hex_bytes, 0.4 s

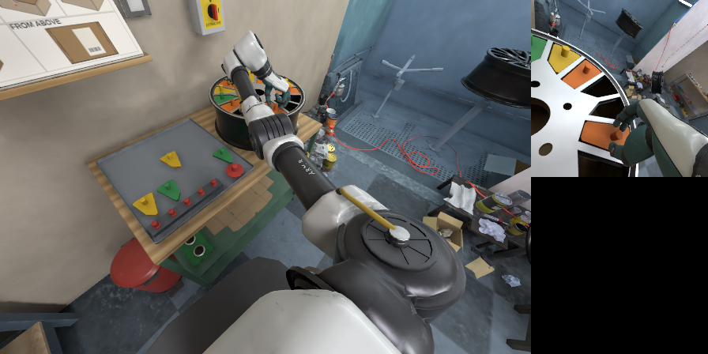R 62 390 664, 0 100 0, 98 0 21, 27, tips 15 26 124, 24 67 125, 6 68 125, -10 40 65, -21 38 59. Base. Head -40 49. Camera 1371, 4 80 60, 100 -5 0

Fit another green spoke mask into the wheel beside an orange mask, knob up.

8566855DE800803636B9B8008008008008008008008008008008008007FD80C7FF800800800800800
